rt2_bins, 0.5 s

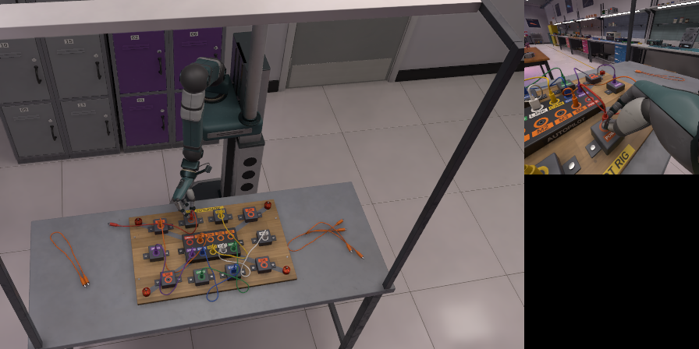R 227 450 68, -25 60 -76, 89 44 6, 0, tips 13 38 124, 16 58 125, 7 45 63. Base. Camera 455 1681 1846, -24 -59 -77, -96 26 10

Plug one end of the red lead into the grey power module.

0 127 129 127 128 128 128 254 128 128 128 128 128 128 128 128 128 128 128 128
